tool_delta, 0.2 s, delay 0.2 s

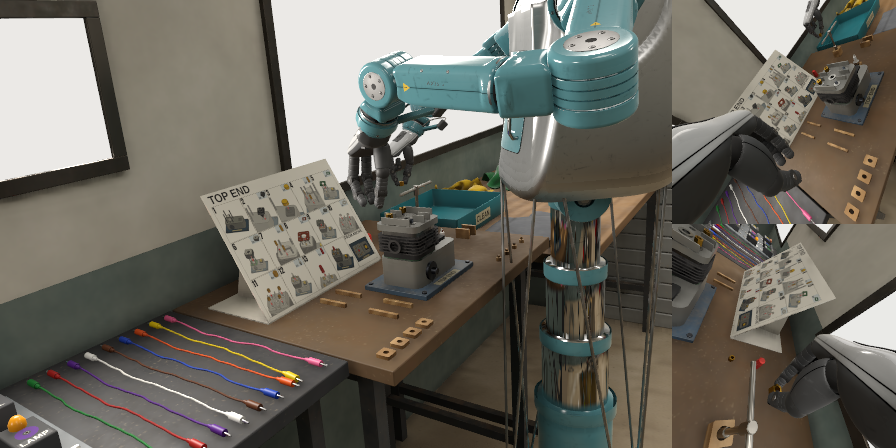R 146 327 1595, 1 100 1, -94 1 -34, 2, tips 15 33 124, 16 56 126, 7 45 63. L 40 222 956, 0 100 0, 45 0 -89, 18, tips 15 -30 124, 21 -63 126, 4 -63 126. Base. Camera 498, -3 26 96, 99 10 0

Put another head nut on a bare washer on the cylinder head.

R589539485499501512498t502511497i502490497m500500500 L500500500500500500501t500500500i500500500m500499500 B500500500
